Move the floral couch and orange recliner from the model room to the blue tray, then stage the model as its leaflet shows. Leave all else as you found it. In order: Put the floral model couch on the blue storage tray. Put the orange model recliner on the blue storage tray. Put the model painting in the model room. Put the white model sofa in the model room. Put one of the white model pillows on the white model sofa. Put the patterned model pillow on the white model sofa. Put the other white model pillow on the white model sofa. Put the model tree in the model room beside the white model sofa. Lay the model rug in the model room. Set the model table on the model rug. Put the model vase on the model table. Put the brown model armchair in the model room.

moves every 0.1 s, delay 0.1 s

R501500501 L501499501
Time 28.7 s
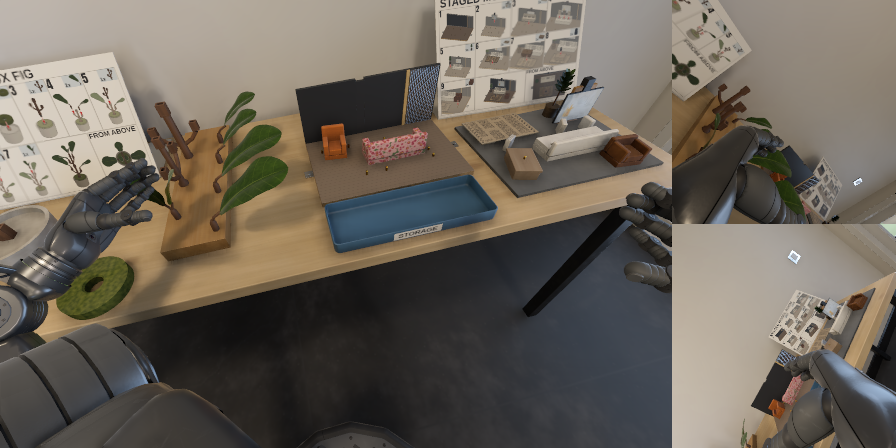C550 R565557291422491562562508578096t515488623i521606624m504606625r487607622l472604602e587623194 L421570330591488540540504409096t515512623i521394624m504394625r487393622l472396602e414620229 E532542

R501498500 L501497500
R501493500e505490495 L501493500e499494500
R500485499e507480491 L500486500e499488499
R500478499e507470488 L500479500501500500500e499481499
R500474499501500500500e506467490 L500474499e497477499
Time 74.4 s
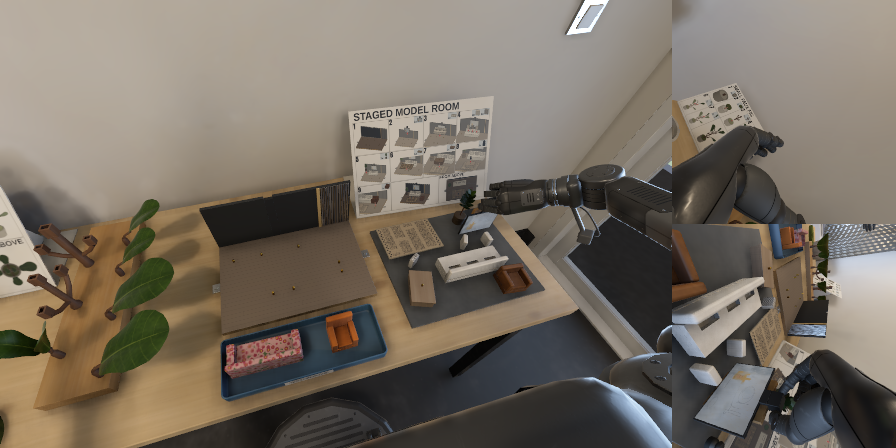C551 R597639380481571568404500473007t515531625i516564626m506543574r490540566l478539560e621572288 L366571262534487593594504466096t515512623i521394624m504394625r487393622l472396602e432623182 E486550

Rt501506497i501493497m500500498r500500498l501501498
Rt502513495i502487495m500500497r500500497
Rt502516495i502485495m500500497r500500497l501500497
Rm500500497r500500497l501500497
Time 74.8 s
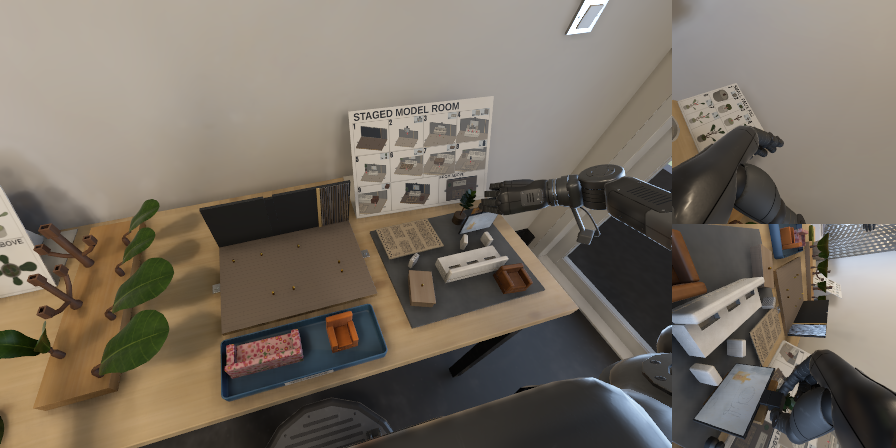C551 R597639380481571568404500473006t515532624i516562625m506543572r490540564l479540558e621572288 L366571262534487593594504466096t515512623i521394624m504394625r487393622l472396602e432623182 E486550

Rm500500497r500500497
Rm500500497r500500497l500500498
Rm500500497r500500497l500500498
hold
Rm500500497r500501497l500501498
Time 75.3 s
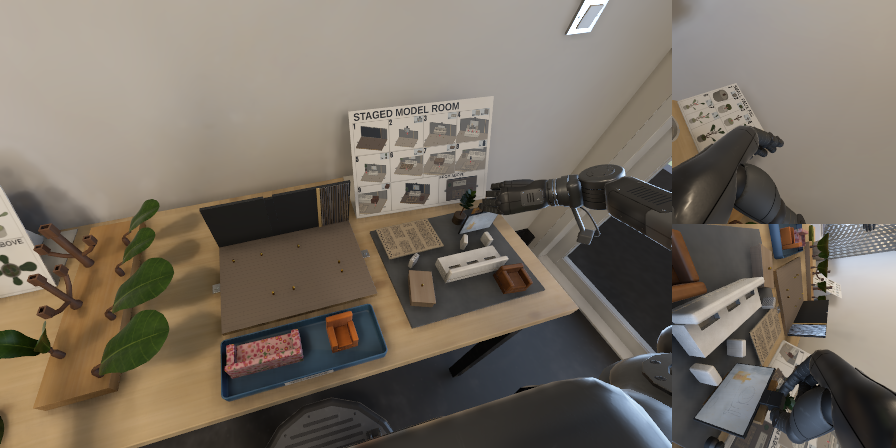C551 R597639380481571568404500473005t515532624i515562625m506543567r490540560l479540554e621572288 L366571262534487593594504466096t515512623i521394624m504394625r487393622l472396602e432623182 E486550

R499497500
R499488500t501515495m500500497r500501498l500501498
R500477497e508490490
R503469486e515482479
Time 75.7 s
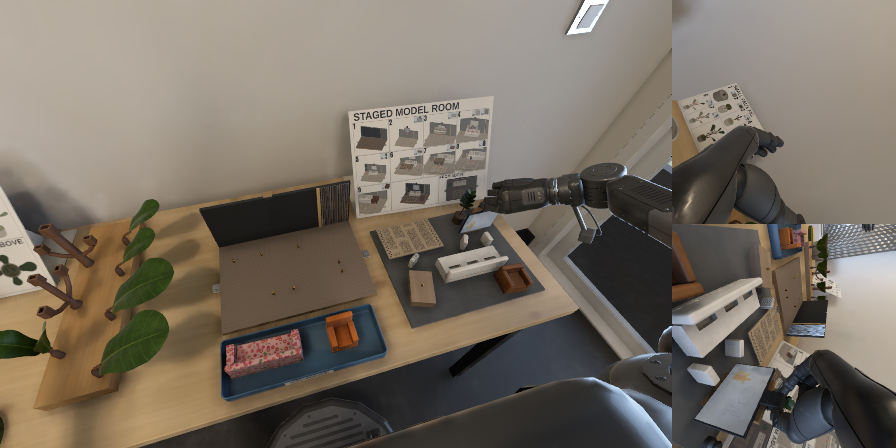C551 R597636380481571568404500473005t515532624i515562625m507544564r490541557l478541552e622571287 L366571262534487593594504466096t515512623i521394624m504394625r487393622l472396602e432623182 E486550

R501470474500500500500m500501499r500501499l500501499e519473471
R484474474
R461481481
R444489487r499501499
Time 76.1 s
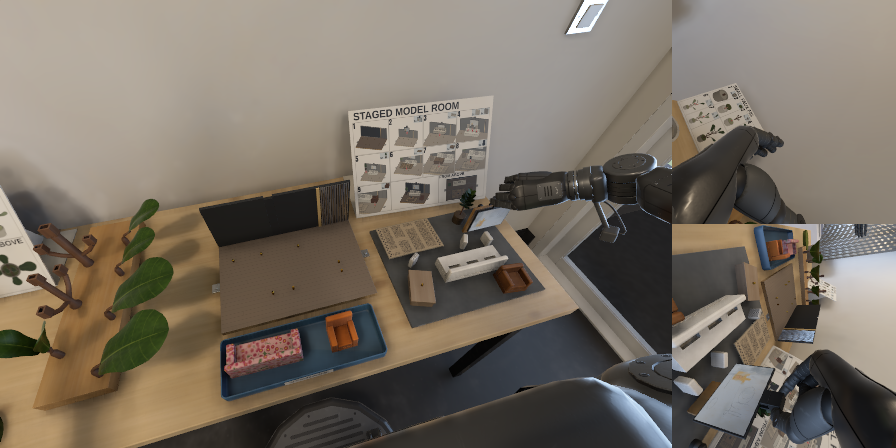C551 R595626372481571568404500473006t515532624i515562625m507544563r490542556l478542551e627562279 L366571262534487593594504466096t515512623i521394624m504394625r487393622l472396602e432623182 E486550

R440494489
R439496488
R440496487
R439496487
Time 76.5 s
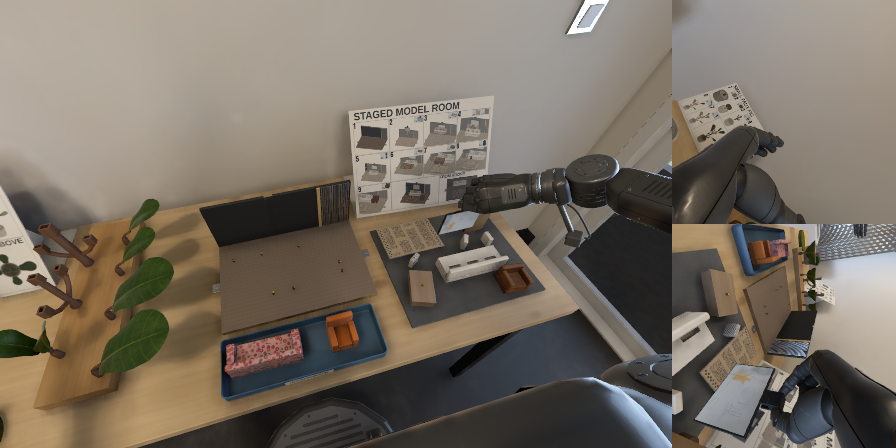C551 R571623366481571568404500473006t515532624i515562625m507544563r490543556l478542551e629559277 L366571262534487593594504466096t515512623i521394624m504394625r487393622l472396602e432623182 E486550

R438497488
R438497491
R438496493
R438496494
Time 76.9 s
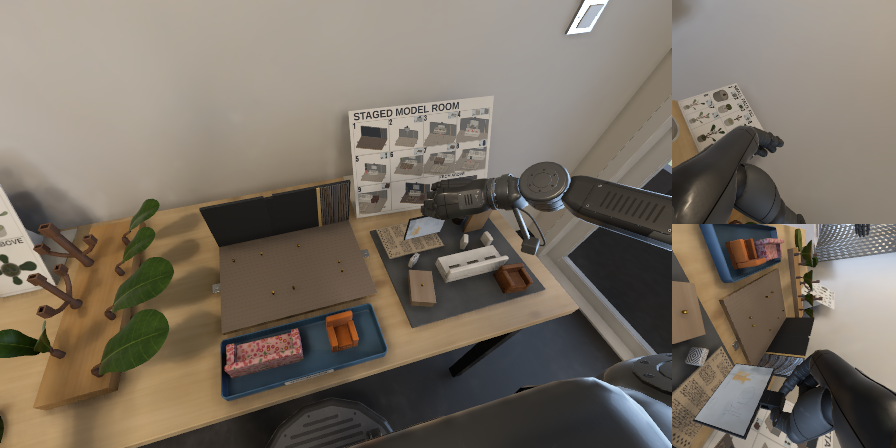C551 R548622362481571568404500473006t515532624i515562625m507544563r490543556l478542551e626565282 L366571262534487593594504466096t515512623i521394624m504394625r487393622l472396602e432623182 E486550

R438496495e482518527
R439497497
R438496499
R438498501
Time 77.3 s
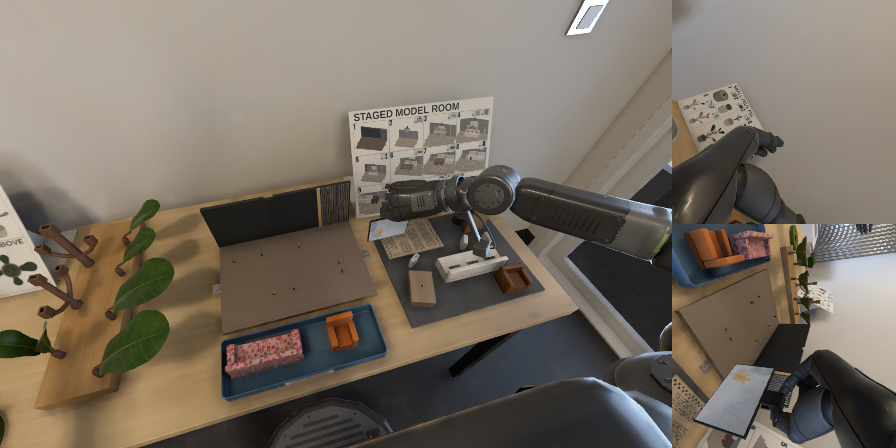C551 R528622361481571568404500473006t515532624i515562625m507544563r490543556l478542551e621570289 L366572262534487593594504466096t515512623i521394624m504394625r487393622l472396602e432623182 E486550

R439497503
R438497505
R439496506
R439497507
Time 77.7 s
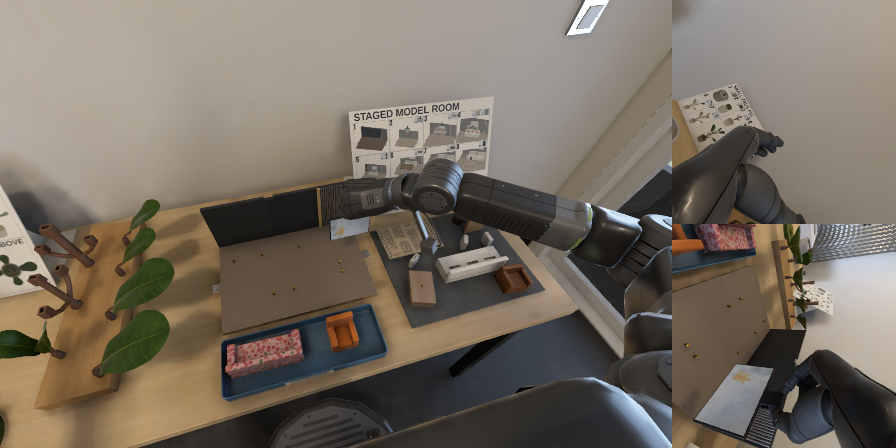C551 R505621361481571568404500473006t515532624i515562625m507544563r490543556l478542551e607581302 L366572262534487593594504466096t515512623i521394624m504394625r487393622l472396602e433623182 E486550

R440497508
R440497508
R440497508
R442497507
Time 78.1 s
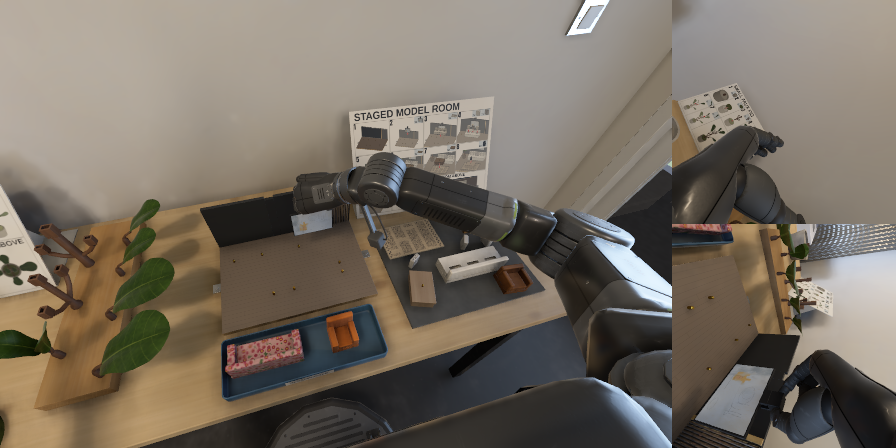C551 R482620364481571568404500473006t515532624i515562625m507544563r490543556l478542551e588589312 L366572262534487593594503466096t515512623i521394624m504394625r487393622l472396602e433623182 E486550

R447497508
R457497512
R467498517
R480499521
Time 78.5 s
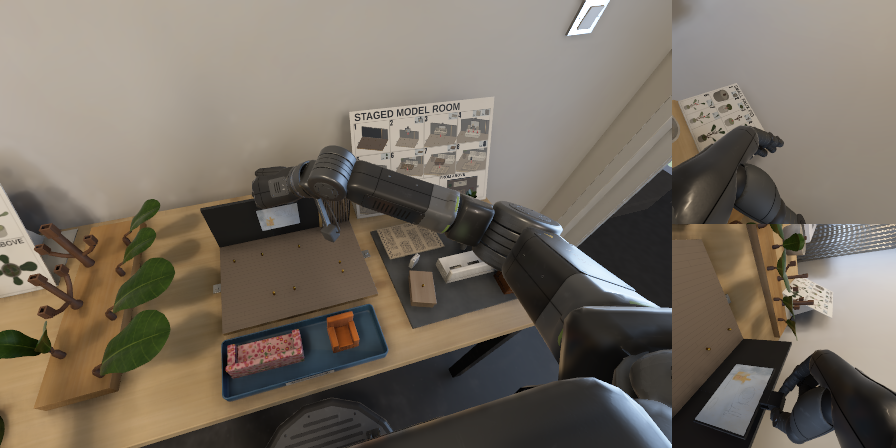C551 R463619368481571568404500473006t515532624i515562625m507544563r490543556l478542551e569592318 L367572262534487593594503466096t515512623i521394624m504394625r487393622l472396602e433623182 E486550

R489499520
R496499513
hold
R501499501
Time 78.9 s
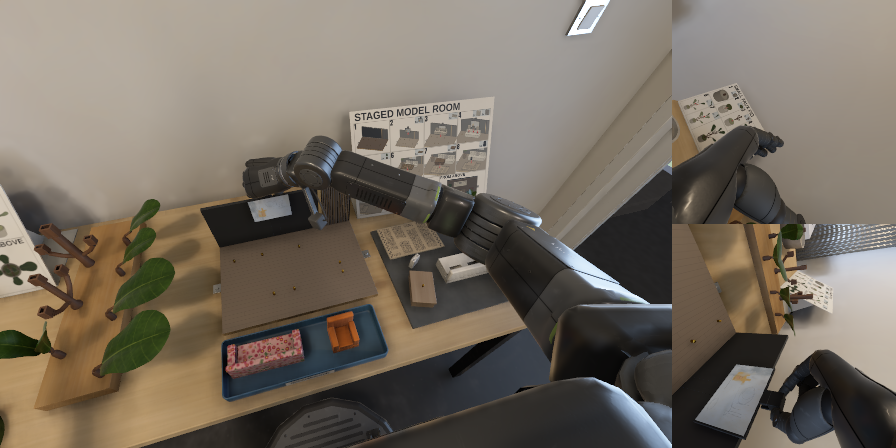C551 R458619374481571568404500473006t515532624i515562625m507544563r490543556l478542551e561590320 L367572262534487593594503466096t515512623i521394624m504394625r487393622l472396602e433623182 E486550

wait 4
R502500500
R503500500
hold
hold
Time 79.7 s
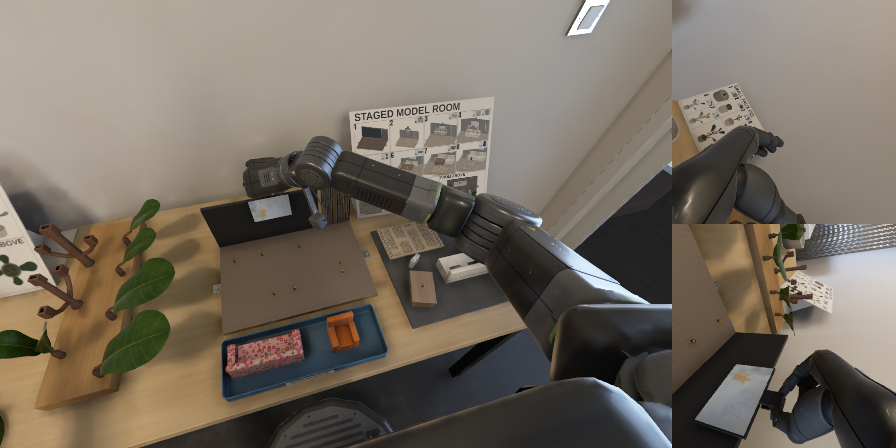C551 R459619374481571568404500473006t515532624i515562625m507544563r490543556l478542551e562590320 L367572262534487593594503466096t515512623i521394624m504394625r487393622l472396602e433623182 E486550

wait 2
R501499502
R500499503499500501500
R500499504498500501500
R500500504
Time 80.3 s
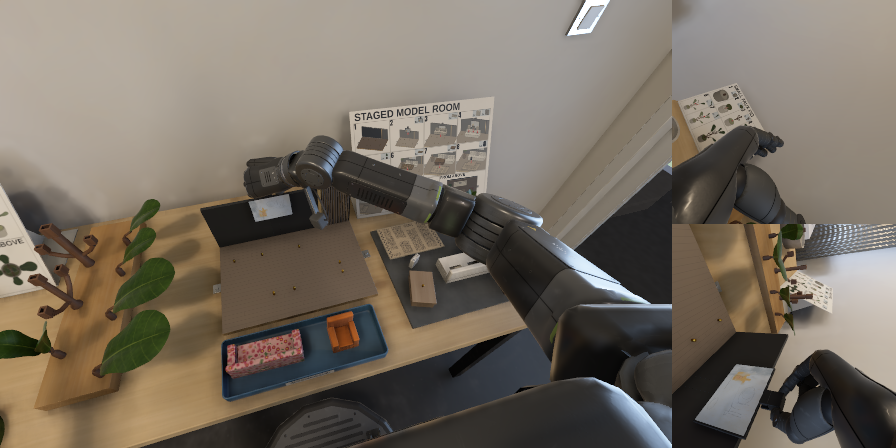C551 R459619374481571568404499473006t515532624i515562625m507544563r490543556l478542551e562590320 L367572262534487593594503466096t515512623i521394624m504394625r487393622l472396602e433623182 E486550

R500502503
R501504502
R501505500
R501506500
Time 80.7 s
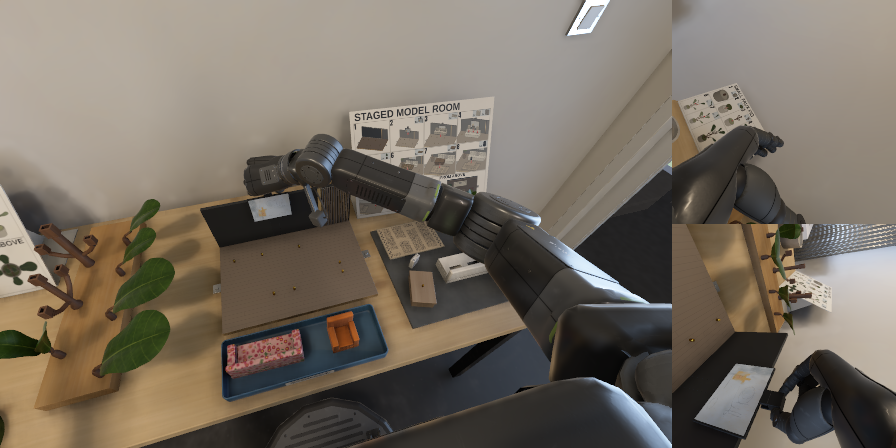C551 R459620375480572567404499473006t515532624i515562625m507544563r490543556l478542551e561590320 L367572262534487593594503466096t515512623i521394624m504394625r487393622l472396602e433623182 E486550

R501506500
R501506501
R501505501
R501505501
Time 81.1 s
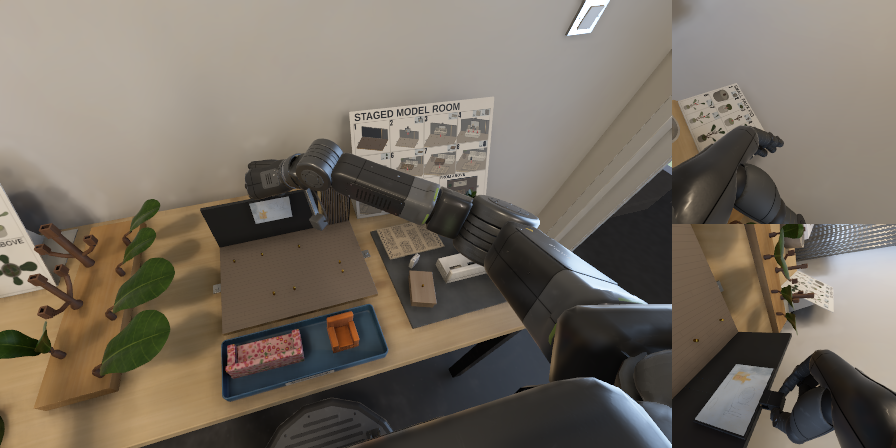C551 R459622375481572567404499473006t515532624i515562625m507544563r490543556l478542551e561591320 L367572262534487593594503466096t515512623i521394624m504394625r487393622l472396602e433623182 E486550

R501506500
R501506500
R501506500
R501505501
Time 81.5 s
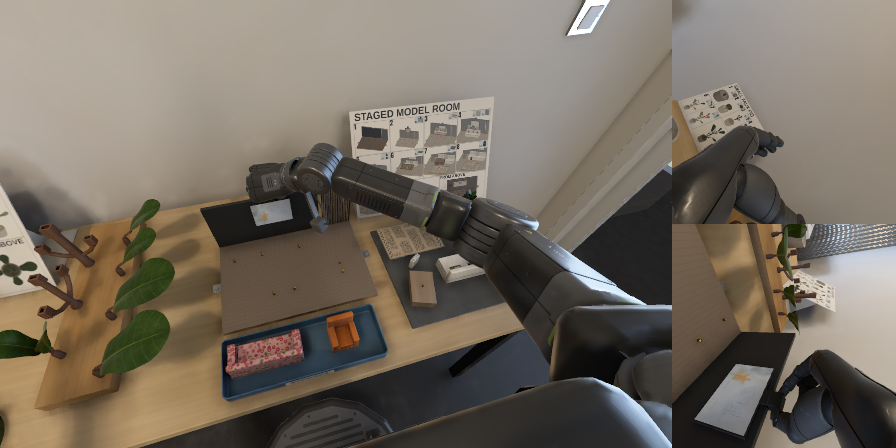C551 R459624375481572567404499473006t515532624i515562625m507544563r490543556l478542551e561592319 L367572262534487593594503466096t515512623i521394624m504394625r487393622l472396602e433623182 E486550

hold
hold
R501501500
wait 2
Rt501507498i501492498
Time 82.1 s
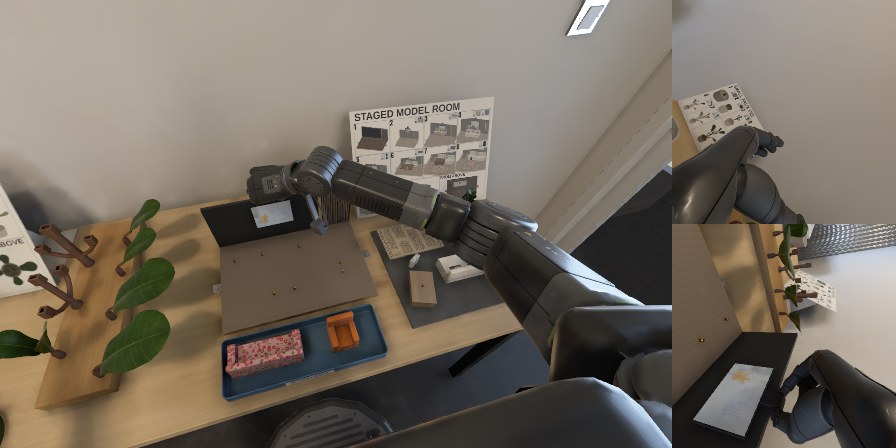C551 R459625375480572567404499473006t514532624i515562625m507544563r490543556l478542551e561592319 L367572262534487593594503466096t515512623i521394624m504394625r487393622l472396602e433623182 E486550

Rt501500500i500499500
Rt500499500i500501500
Rt500499500i500502500
Rt500498500i500502500
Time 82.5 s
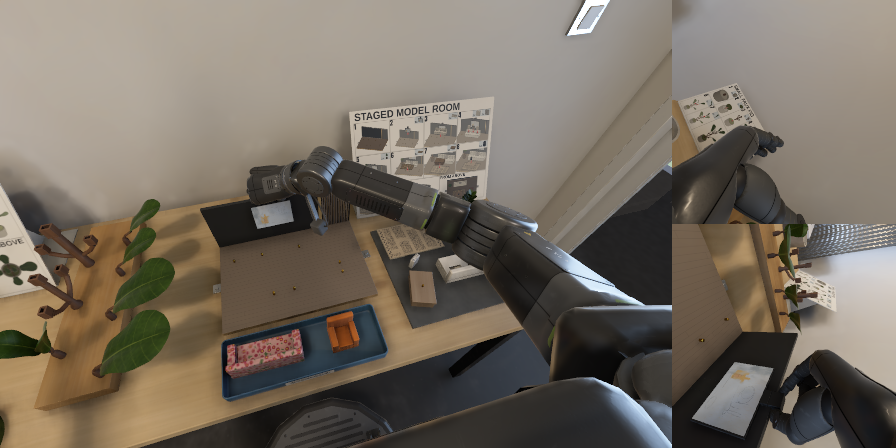C551 R459625375480572567404499473008t514531624i515563625m507544563r490543556l478542551e561592319 L367572262534487593594503466096t515512623i521394624m504394625r487393622l472396602e433623182 E486550

Rt500498500i500503500
Rt500497500i500504500
Ri500504500
Ri500504500
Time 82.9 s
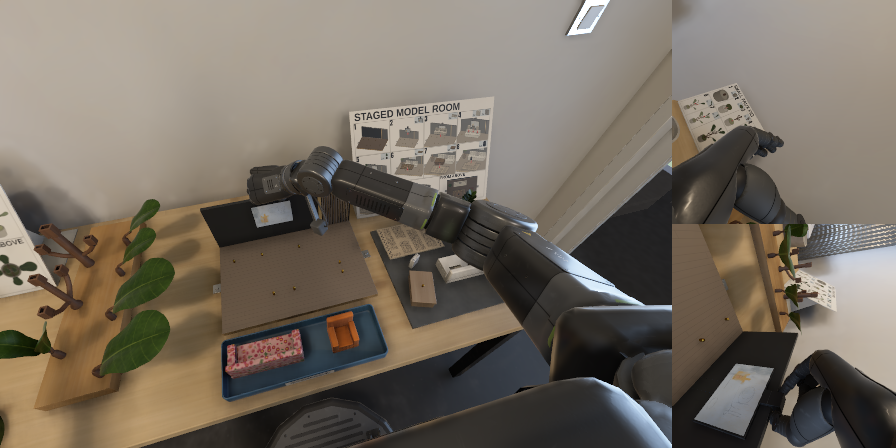C551 R459626375481572567404499473012t514528624i515566625m507544563r490543556l478542551e561592319 L367572262534487593594503466096t515512623i521394624m504394625r487393622l472396602e433623182 E486550

hold
R501497500
R501491500t501500500i501502501
R501484500
R501478501t500499500i500499500m500499503r500499502l500499501
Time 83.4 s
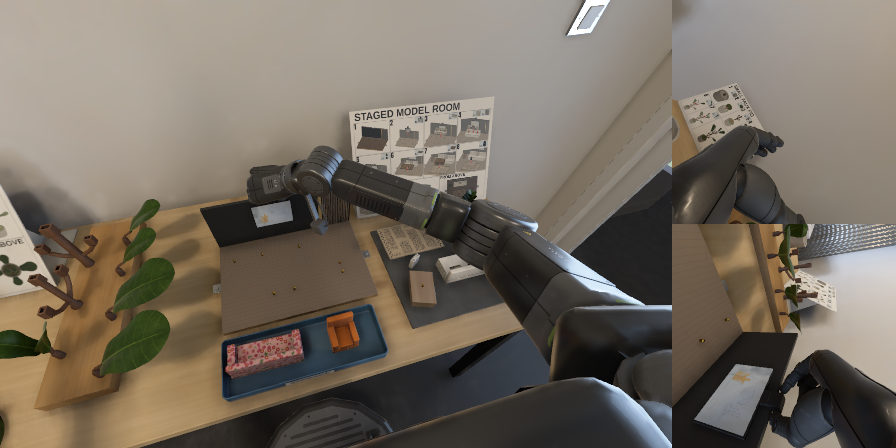C551 R459625375481572567404499473014t514527624i515569625m507544563r490543556l478542551e561592319 L367572262534487593594503466096t515512623i521394624m504394625r487393622l472396602e433623182 E486550

R501481501t501498500m500500506r500498506l501497503
R501488501i499499500m500499507r500499505l500499504
Rm500500506r500499503l501499503
Rt500499501m500500502r500500502l500501504
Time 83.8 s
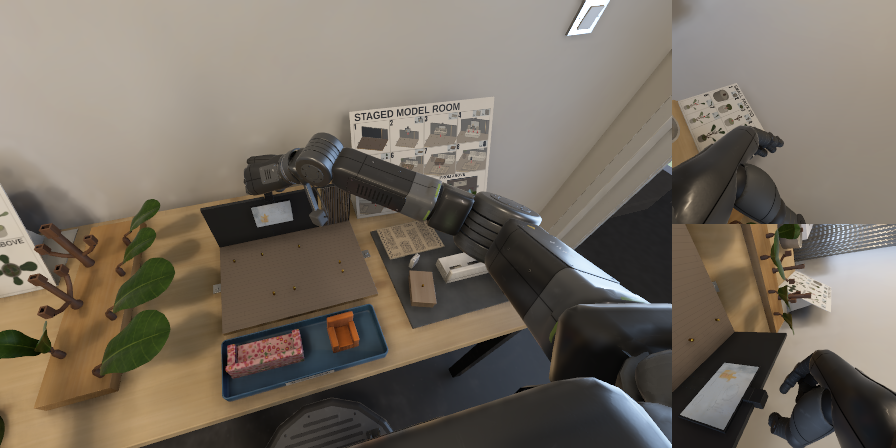C551 R459618375481572567404499473015t515526624i515568625m507543569r490541561l478540554e561589321 L367572262534487593594503466096t515512623i521394624m504394625r487393622l472396602e433623182 E486550

Rm500500502r500500502l501499504
Ri500501500m500500502l500500501
Rt500496501i501506501m499500506r500500502
Rt500485502i500518502m499502521r500500502
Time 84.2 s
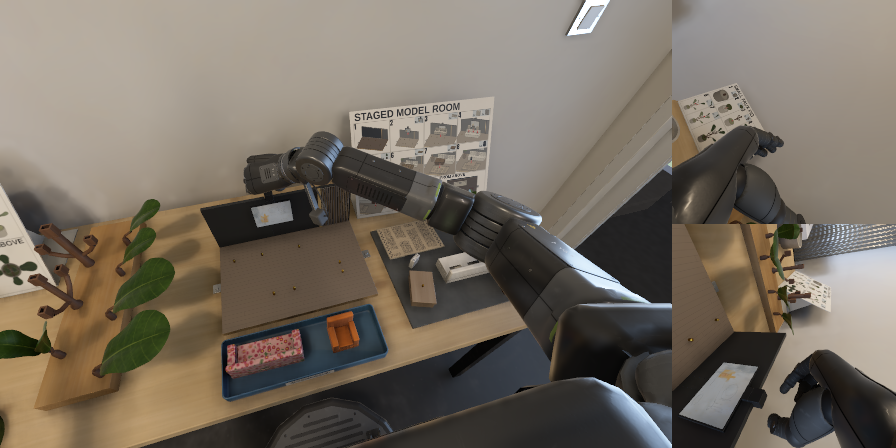C551 R459618375481572567404499473016t515525625i515569625m507543572r490541563l478539558e561589321 L367572262534487593594503466096t515512623i521394624m504394625r487393622l472396602e433623182 E486550

Rt500473501i506528501m498522544l501500501
Rt500469498i505528498m499555546r500500502
Rt500477496i506519496m501554529l501500502
Ri505509498m502540509
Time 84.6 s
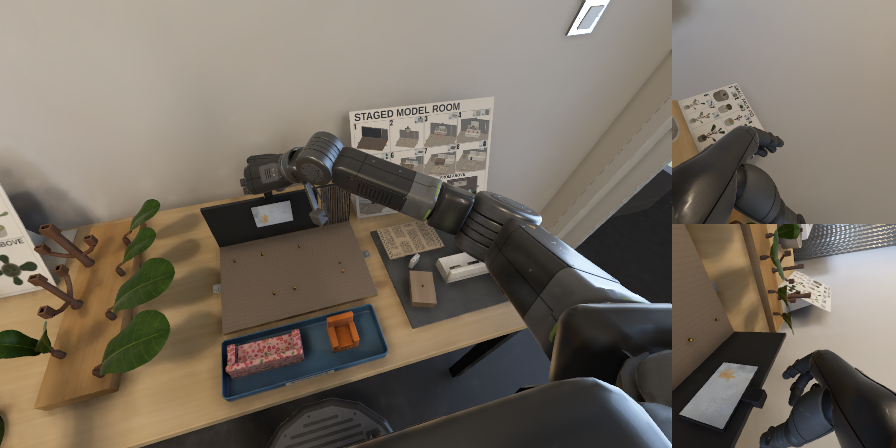C551 R459618375481572567404499473079t515495625i520601626m504578623r490541565l479540558e561589321 L367572262534487593594503466096t515512623i521394624m504394625r487393622l472396602e433623182 E486550

Rm501518500l500500501
Rl500499501
Ri500501500
hold
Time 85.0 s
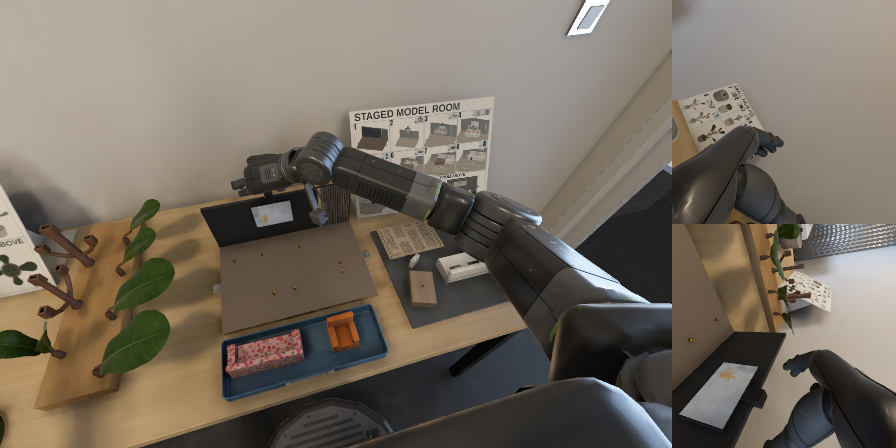C551 R459618375481572567404499473096t515488623i524606624m506606625r490541566l478539559e561589321 L367572262534487593594503466096t515512623i521394624m504394625r487393622l472396602e433623182 E486550

hold
R505490500499498499500t500508501i500497501m500497500
R512483498497496498500t500513502i500493501m500491500
R527486496495492495500t500516501i500488500m500487500
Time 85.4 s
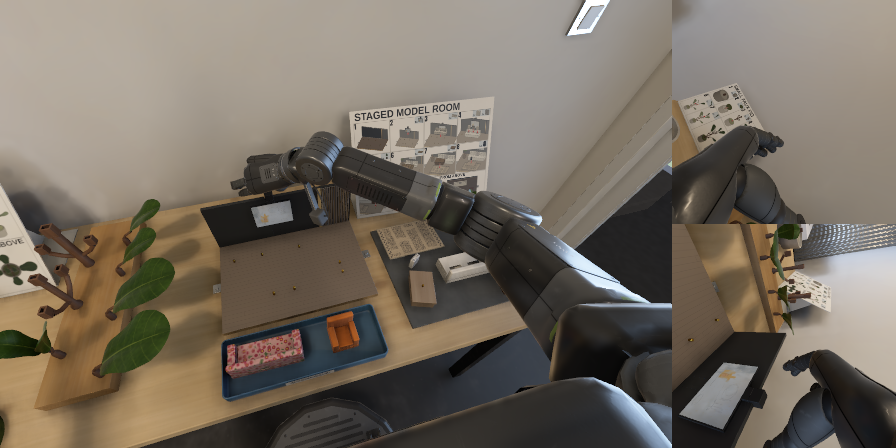C551 R459618375480572566404499473096t515489623i523604625m506606625r490541566l478539559e562589321 L367572262534487593594503466096t515512623i521394624m504394625r487393622l472396602e433623182 E486550

R541498493493489492500t500513500m500488500
R551508491491486490500t500511500i500495498m500488500
R553511490490484489500t500512500i500494499m500488500
R553513490490484489500t500514500i500489500m500488500
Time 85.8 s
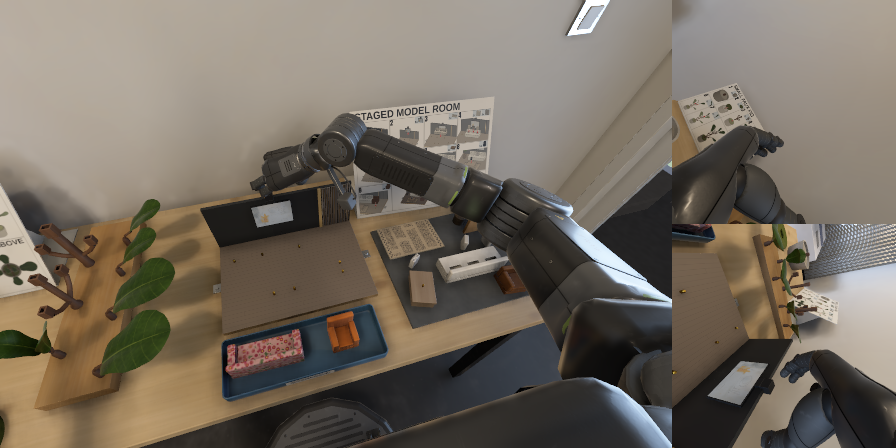C551 R474616371479580556409506458066t515509624i523591625m506588625r490541566l478539559e574583321 L367572262534487593594504466096t515512623i521394624m504394625r487393622l472396602e433623182 E486550

R552513490490484489500t500513500i500487500m500488500
R552514490490484489500t500510500i500488500m500488500
R552514490490484488500t500503500i500488500m500489500
R552515490491484488500t500502500i500490500m500495500e516491497
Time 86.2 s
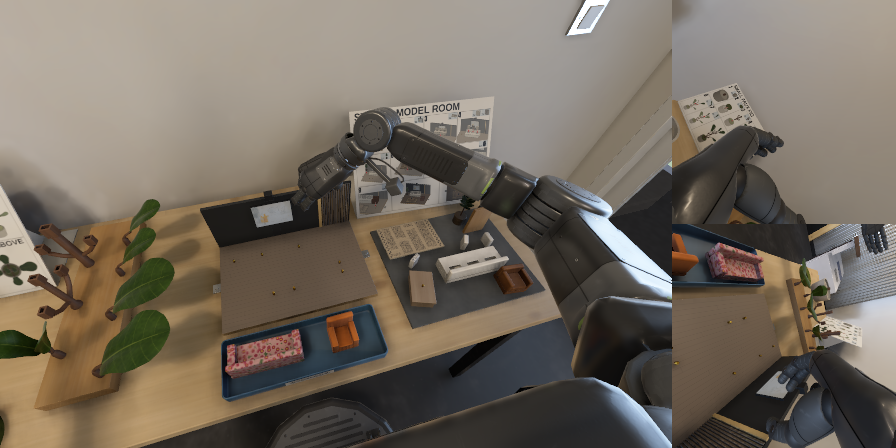C551 R493621367480589542421512439036t515523625i523576625m506573625r490541566l478539559e582581319 L366572262534487593594503466096t515512623i521394624m504394625r487393622l472396602e433623182 E486550

R553515490492484487500t500502500i500496500m500497500
R553515489492484487500t500500499i500501500
R553514489493485487500t500505499i500499500m500496499r500500499l501500499
R553515489494485486500t500501500m500499500r500499500l501500500
